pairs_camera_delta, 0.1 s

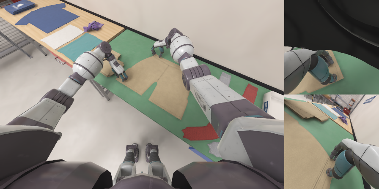R 148 -399 965, 0 45 89, -82 -51 25, 42, tips 21 27 153, 30 89 154, 6 89 154. L -186 -146 841, 1 46 89, -82 -51 27, 42, tips 21 -27 153, 30 -89 155, 6 -89 155. Base. Head 0 63. Camera 1513, 0 -45 -89

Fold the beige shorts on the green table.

R: position x=+0 y=+3 z=+5 grip=+1 thumb thumb_x=+0 thumb_y=+0 thumb_z=+0 index index_x=+0 index_y=+0 index_z=+0 middle middle_x=+0 middle_y=+0 middle_z=+0 | L: position x=+0 y=+3 z=+5 grip=+1 thumb thumb_x=+0 thumb_y=+0 thumb_z=+0 index index_x=+0 index_y=+0 index_z=+0 middle middle_x=+0 middle_y=+0 middle_z=+0
